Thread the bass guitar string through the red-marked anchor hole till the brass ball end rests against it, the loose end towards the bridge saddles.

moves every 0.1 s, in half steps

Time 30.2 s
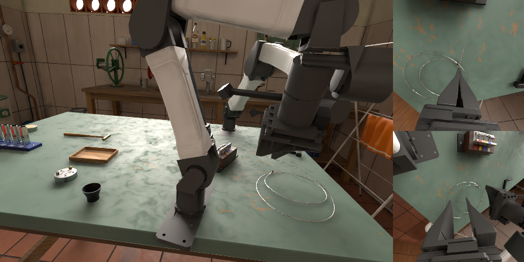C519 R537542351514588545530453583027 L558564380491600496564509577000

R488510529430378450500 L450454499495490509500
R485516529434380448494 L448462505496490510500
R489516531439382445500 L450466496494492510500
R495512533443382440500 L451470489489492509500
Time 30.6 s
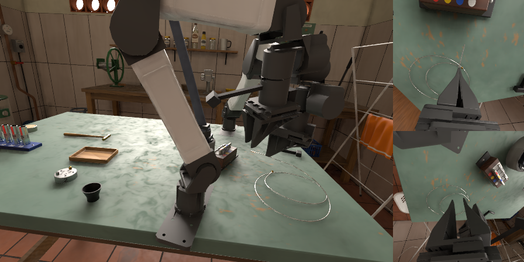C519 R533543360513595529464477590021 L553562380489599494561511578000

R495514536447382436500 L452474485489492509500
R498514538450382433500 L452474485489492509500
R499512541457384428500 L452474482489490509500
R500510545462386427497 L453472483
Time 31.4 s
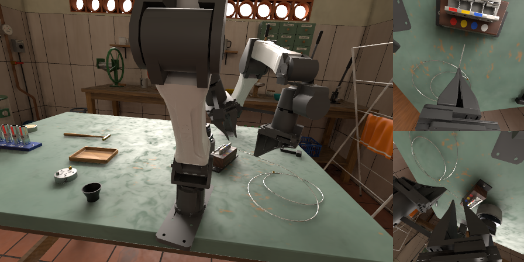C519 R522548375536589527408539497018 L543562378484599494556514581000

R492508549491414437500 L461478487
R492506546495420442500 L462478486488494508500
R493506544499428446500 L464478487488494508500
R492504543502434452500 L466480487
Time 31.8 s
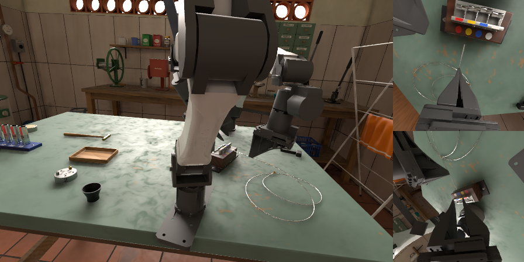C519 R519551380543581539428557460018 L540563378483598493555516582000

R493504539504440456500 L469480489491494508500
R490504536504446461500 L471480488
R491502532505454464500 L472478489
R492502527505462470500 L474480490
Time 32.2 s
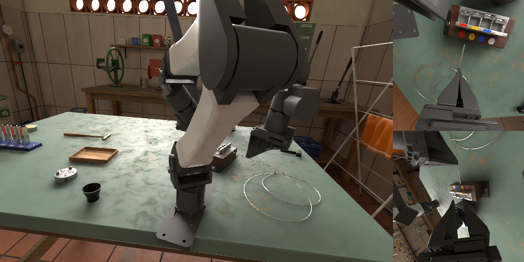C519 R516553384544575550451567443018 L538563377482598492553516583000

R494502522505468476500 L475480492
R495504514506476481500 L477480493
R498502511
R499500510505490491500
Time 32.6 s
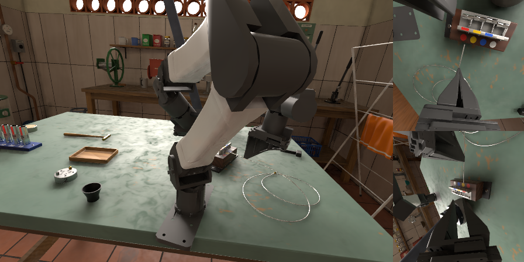C519 R515554385543571555463570439018 L536564377482598493553516583000

L485478493490498505500
hold
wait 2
L482478493
L477482493490498502500
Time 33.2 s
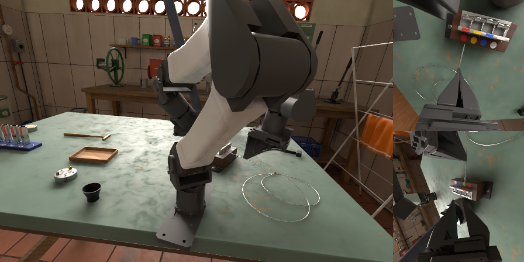C519 R515553386543571556464570439018 L536564377481598492553517583000

L473482495
L471482496
L476478495490498502500
L485476493490498502500
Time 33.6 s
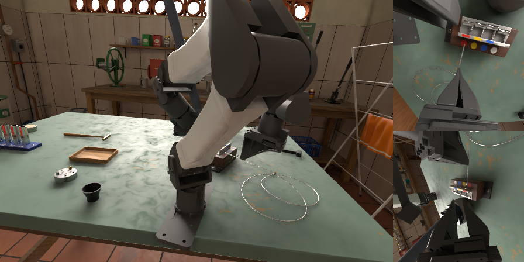C519 R515553386543571556464570439018 L534565378481598493553516583000

L489476491
hold
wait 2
L483480496492506503500
L476482500492514506500
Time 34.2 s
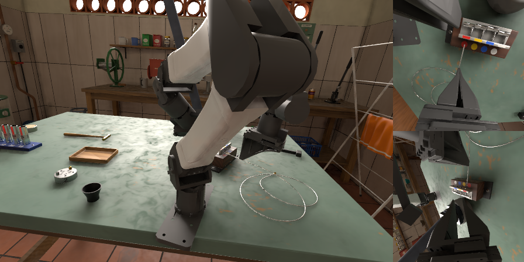C519 R515553386543571556464570439018 L533565378481598493553516583000

L470482501491518508500
L466482502492520509500
hold
L476482500492514506500
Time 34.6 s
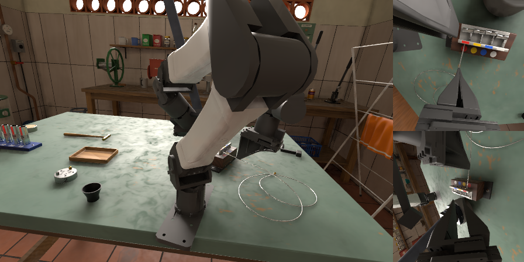C519 R515553386543571556464570439018 L531565378479598493557518580000

L483484498493510505500
hold
hold
hold
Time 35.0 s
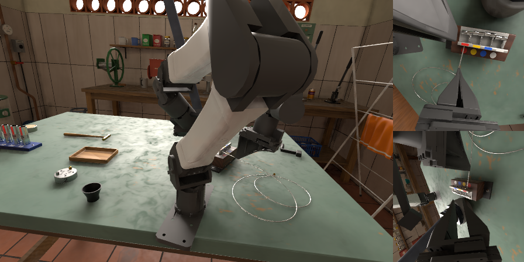C519 R515553386543571556464570439018 L530565378479597493558518579000

hold
R480494525508492515500 L482480500492500503500
R461494545512486535497 L475478502490496502500
R451512553513484549500 L469480508490496499500
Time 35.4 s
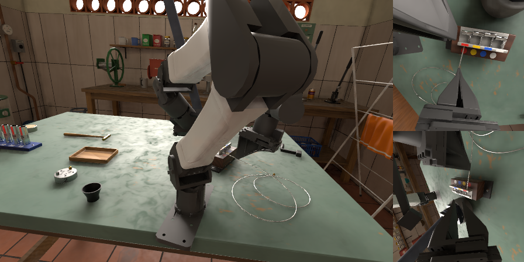C519 R515554387542571556463570439015 L530565379479598494558518579000

R448530553514484554500 L468478512490494496500
R459542544509488548500 L468476509
R471550530505492536500 L471476509
R480548517 L473480513490496496500
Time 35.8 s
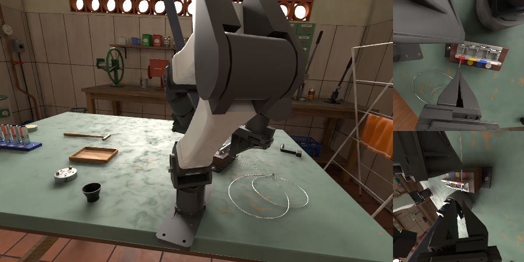C519 R511558391525576560450564441015 L525564382479598493558518580000

L474482515491498498500
L479484509
hold
L493486496
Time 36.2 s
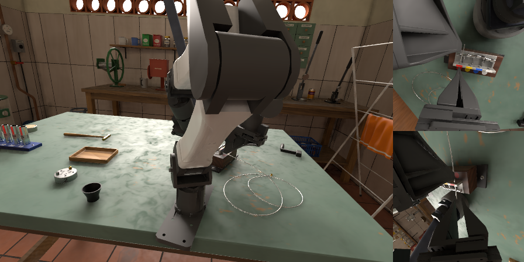C519 R510561392521577561448561440015 L522564385479597493558518579000

R496510505
hold
hold
hold
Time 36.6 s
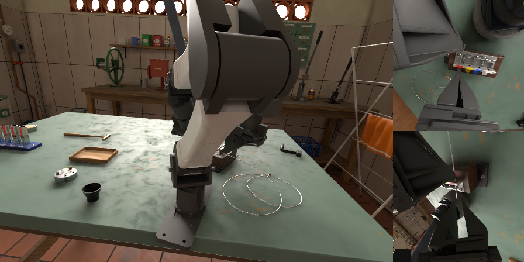C519 R510561392520577561448561440015 L522564385479597493558518580000

R501510511503494503500
R504512520507492501500
R511522518507494501500
R514528515503496500500
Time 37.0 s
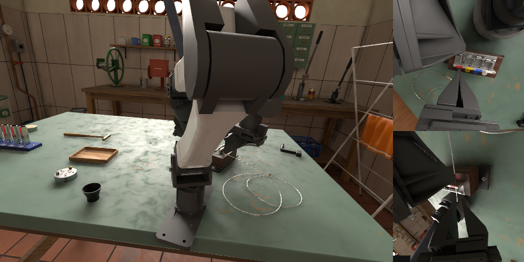C519 R511563393520576562448562441015 L522564385479597493558518580000

R509524511502496501500
hold
hold
hold
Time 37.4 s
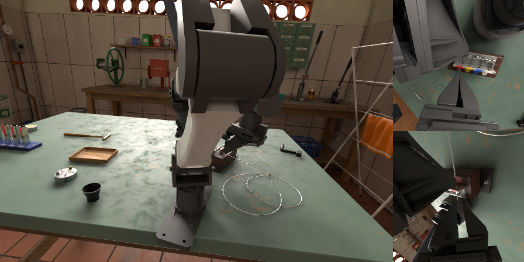C519 R513563394520575563448562442015 L522564385479597493558518580000

R497512503
hold
R499512502499496502485
hold
hold
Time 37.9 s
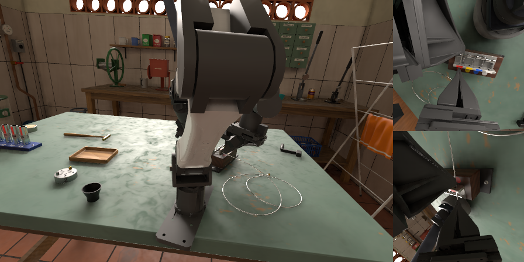C519 R512564394520575563448562441000 L522564385479597493558518580000

hold
hold
hold
R499506502500498500500 L498488496494498498522
R499502502502500501500 L498490496496500499500
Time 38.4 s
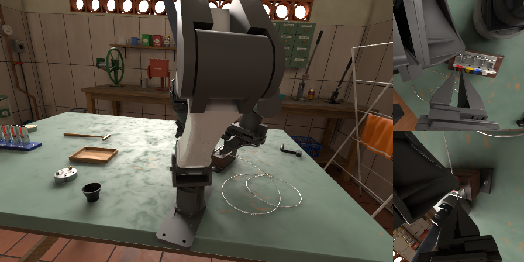C519 R512564394519575563448562441000 L522564385479597493558518580021

L498490499
L502486501498500499500
R500502500 L509464508498502499500
R498502499499500502500 L521438516498504499500
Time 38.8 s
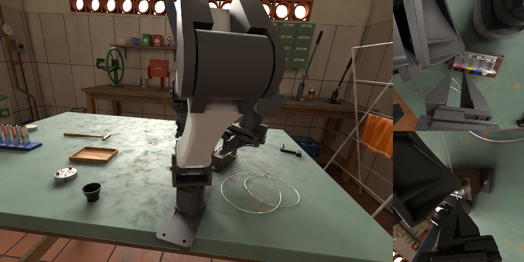C519 R512564394519575563448562441000 L522564385479598494558518580022

R486500498489498504500 L536412523499508502500
R473498500478496507500 L552392529496510505500
R459498504468494509500 L580382536495510506500
R445492511464492511500 L602384547
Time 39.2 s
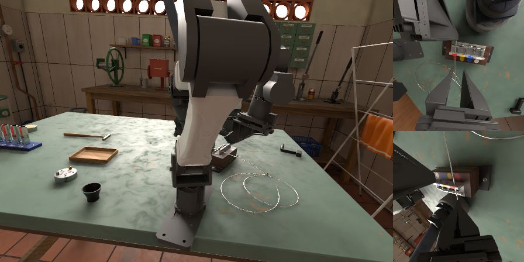C519 R510564395517581556449556435000 L530554387478597494559518579022

R432494515461490511500 L620408548502508507500
R419494517461490511500 L627434547506508508500
R405486526465490512500 L617454533505506507500
R398480535470492513500 L596468517500504506500
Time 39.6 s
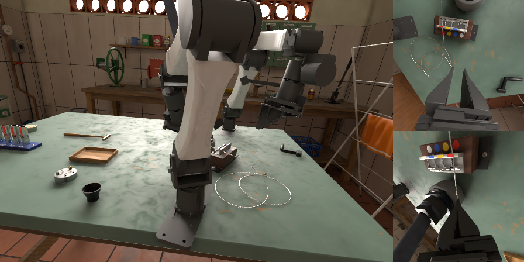C519 R499562401511589543453543423000 L550544390478597491557520580022

R391474549477494514500 L559488512
R386470557481498515500 L527502508505506507500
R380468568487500518500
R376466572489500519500
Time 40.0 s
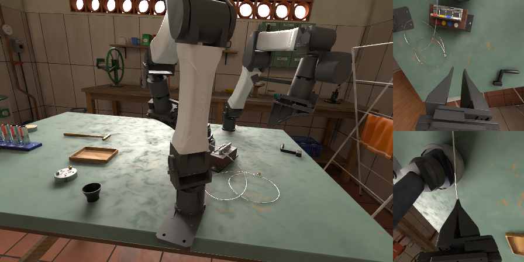C519 R483557412504592539453536419000 L556543391478597492557520579022

R370470573491500519500 L493502502
R365476570491498519500
R358486565491496519500
R352496557491492519500
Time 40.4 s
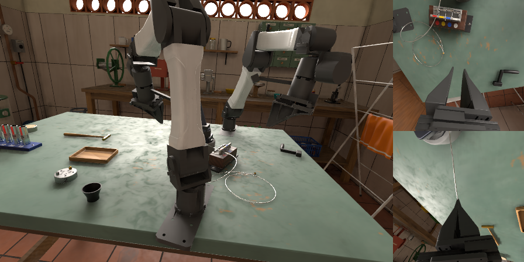C519 R463552425496592539452533418000 L556543391478597492558520579022

R347504547493490518500
R344510539493486518500
R341516531494484519500
R334518526496482520500
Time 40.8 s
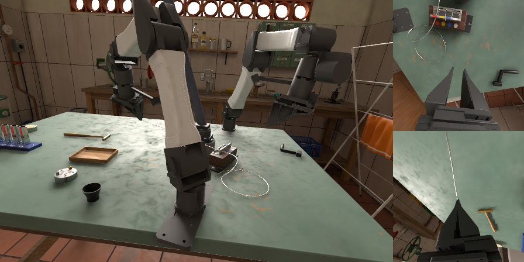C519 R442551434486591539456530415000 L556543391478597492558520579022

R325518525500480524500
R315516524505478528500
R310516517506476532500
R308514510508476533500
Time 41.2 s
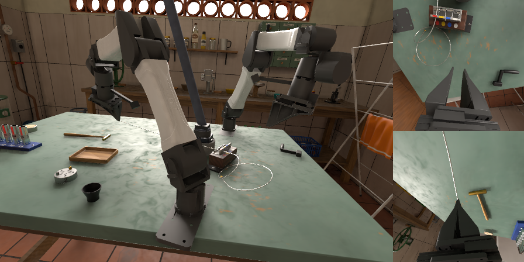C519 R418553437473588539463528412000 L556543391478597492558520579022

R306508504508474536500
R304504497510474538500
R306500488511472539500
R312498482510472540500
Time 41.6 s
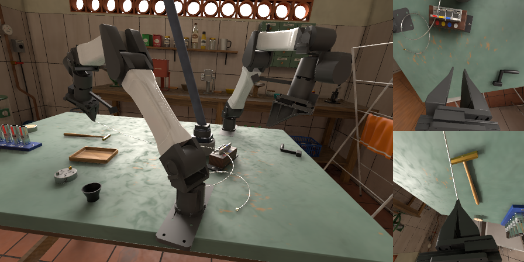C519 R393553436456581540470528409000 L556543391478597492558520579022

R324500477510474538500
R337500474508476536500
R359500476506478532500
R381500476506482529500
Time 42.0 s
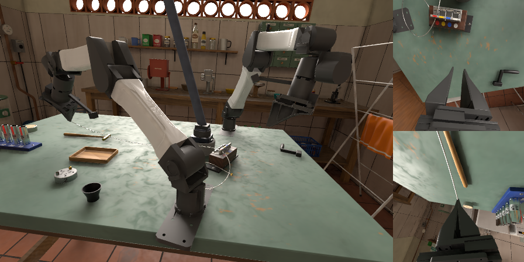C519 R372551433441571537477529407000 L556543391478597492558520579022

R408504478503484524500
R428506482503488518500
R447506488501492514500
hold
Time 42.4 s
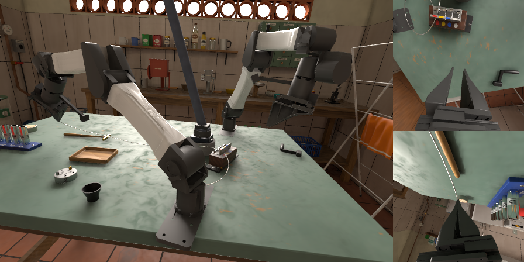C519 R365551431435567536479530407000 L556543391478597492558520579022

hold
hold
hold
hold
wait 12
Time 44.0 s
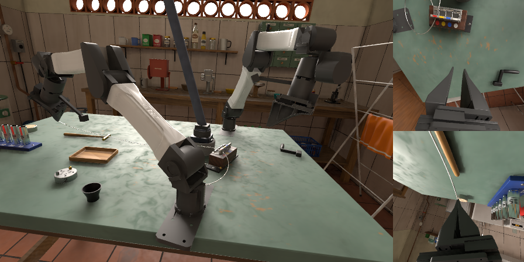C519 R364550431434567536479530407000 L556543391478597492558520579022

hold
hold
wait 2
R484462500494506522500 L521498510492504493500
R493414502490516536500 L544494522483506483500
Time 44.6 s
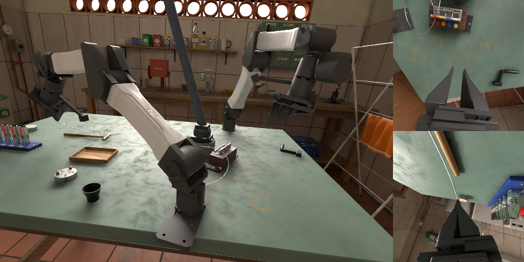C519 R364550431434566536479530407000 L556543391478597492558520579022

R498382499484522549500 L566494546477508475500
R508350488479526558500 L587488571472508468500
R512310486475528571500 L601480585469506460500
R517292480471530579500 L607482596471508457500
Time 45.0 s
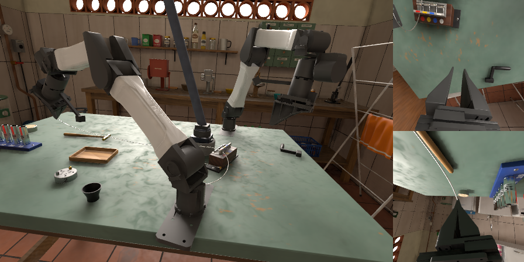C519 R367544429430561537465516408000 L564543401485598487560520578022

R529292464465528583500 L606490603476508455500
R543306445457522582500 L605496608484508454500
R559328417451514574500 L607498609487508454500
R578350393445502563500 L607498609491508452500
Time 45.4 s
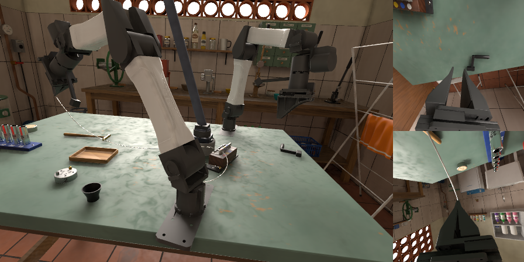C519 R374521423418543539452488413000 L577542418501598479562516577022

R597386359442486539500 L604498609495506454500
R610422334443468514500 L598498607498504456500
R601454323455442488500 L587498595500504460500
R590488321466422465500 L575498584502502464500
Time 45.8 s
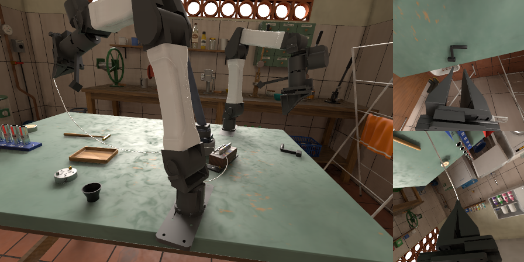C519 R387506405410537524462463415000 L589542434518596478562507578022

R588510332478410455500 L560496565504502471500
R593510348488406455500 L545496549503500479500
R604512371494406461500 L532496530
R621526391500410463500 L521498518501502487500
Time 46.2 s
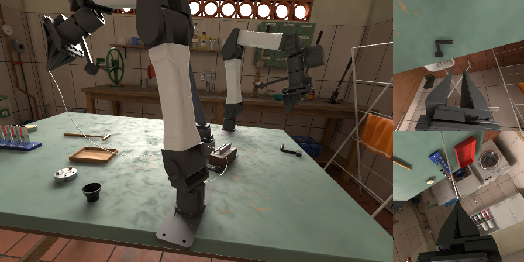C519 R397502387414551490489465407000 L596542442526594479561501579022

R647544410509420465500
R668558432520432467500
R671580474535450472500
R668594505549462477500
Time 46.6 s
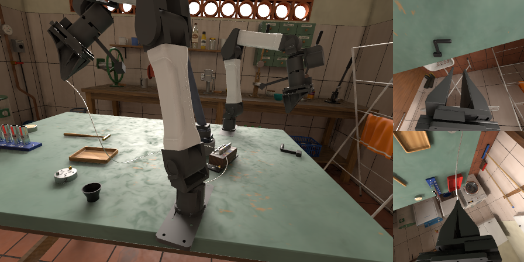C519 R415510379430565470514470406000 L596542443527594479562500579022

R659606522557470480500 L509498508
R648622534560472480500
R639636536558472479500
R630642539555468479500
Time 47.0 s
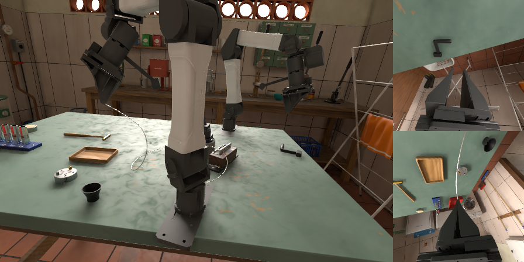C519 R438527378442577474522484404000 L596542443527594479562500579022

R617638536553460482500
R608628531550452485500
R595616525545446488500
R586604520539442492500
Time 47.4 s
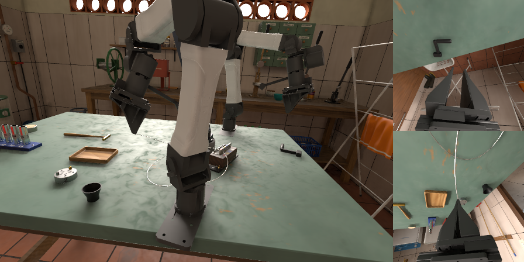C519 R456548378455586478536494407000 L596542443527594479562500579022

R572588515532442496500
R560574513528446498500
R547560509523452501500
R536548507520458501500
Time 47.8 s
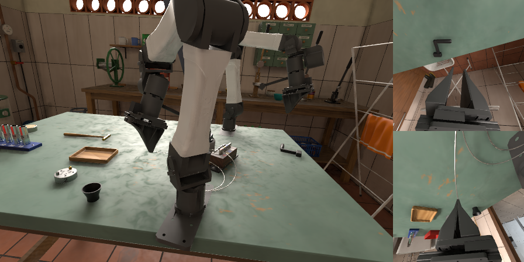C519 R467561377463589475555499417000 L596542443527594479562500579022

R527538505517466502500
R522528506513476501500
R516518506
hold
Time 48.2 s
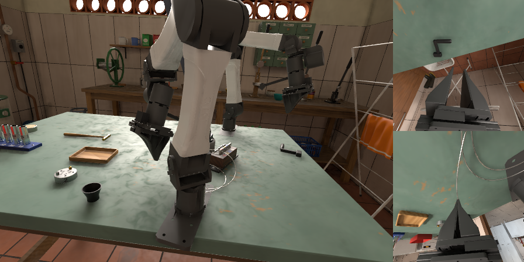C519 R470565375466590472565501424000 L596542443527594479562500579022

hold
hold
R502502510507498501522
R502500507504500501500
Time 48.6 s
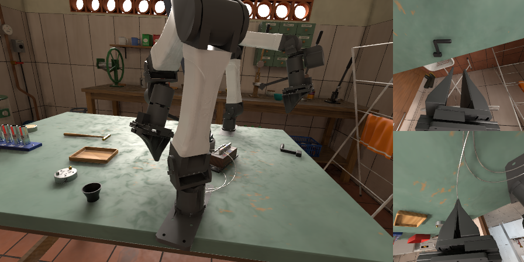C519 R470566375467590472566501425008 L596542443527594479562500579022

R505500504503502500500
R509496502501504496500
R526476504504516490500
R545450510507528482500
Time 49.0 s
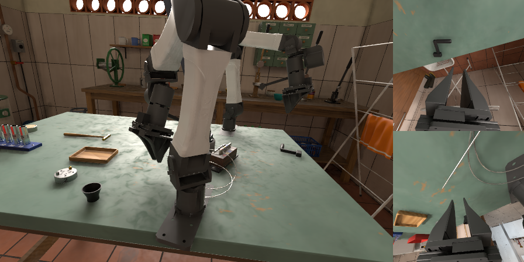C519 R470566375467590472566501425022 L596542443527594479562500579022

R569422521518546476500
R589402535531560471500
R609418552542576467500
R625448564549588465500
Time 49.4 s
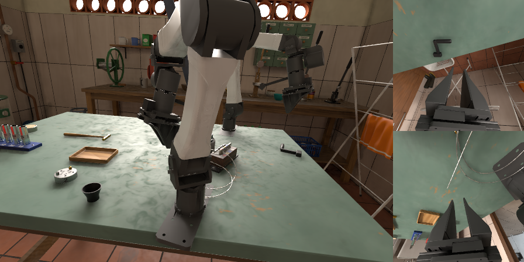C519 R479555381469595491548507413022 L596542443527594479562500579022

R638482570550596464500
R641504575553598464500
R636524566550594467500
R627530555546586468500
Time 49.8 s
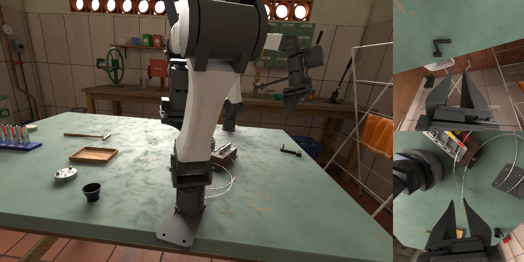C519 R497554388487597519510521403022 L596542443527594479562500579022

R603528540538570475500
R578522526530552481500
R551512518522536487500
hold
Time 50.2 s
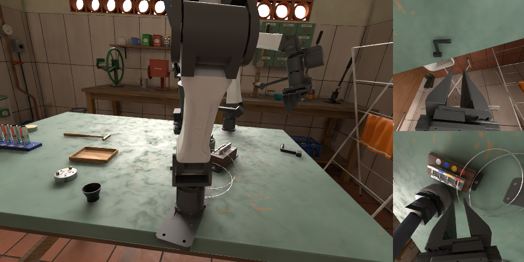C519 R509559390504595531486532406022 L596542443527594479562500579022

R519498511
hold
hold
hold
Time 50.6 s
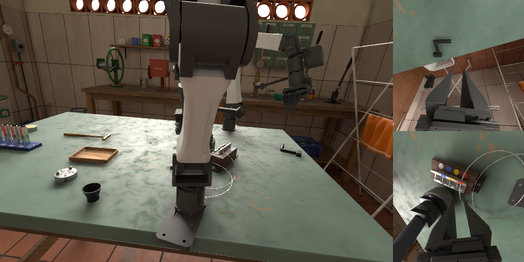C519 R510559391506594534483535408022 L596542443527594479562500579022

R495506512510498506500
R483512520514492515500
R479524524518488519500
R478532526518488521500
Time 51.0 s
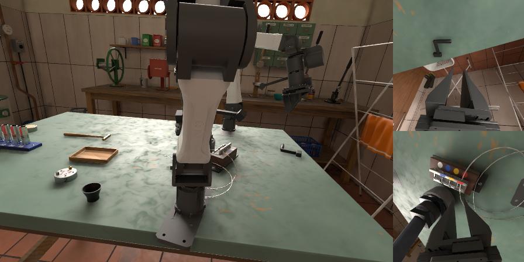C519 R509561392502593537482537409022 L596542443527594479562500579022

R483540520514490517500
R488540514508494512500
R492528512503494508500
hold
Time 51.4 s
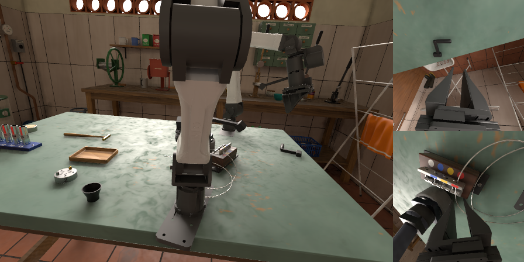C519 R508566393497592539482538409022 L596542443527594479562500579022

R495510512
hold
hold
hold
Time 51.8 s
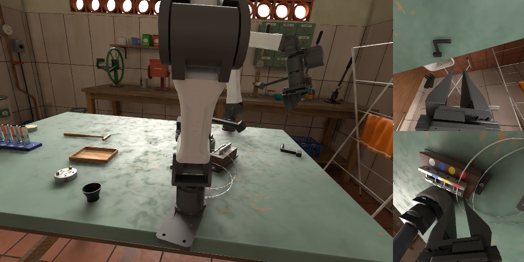C519 R508566393496592540482538409022 L596542443527594479562500579022

R496508505502498501478
hold
hold
R496510502500498503500
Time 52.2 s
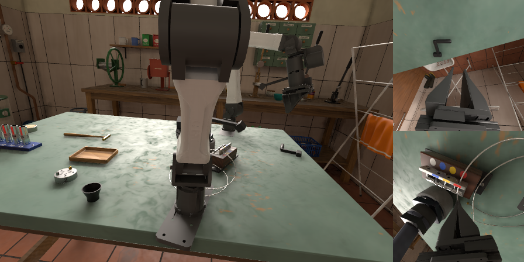C519 R508566394496591540483539410000 L596542443527594479562500579022

hold
hold
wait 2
R478492494495508512500
R460472489490518521500
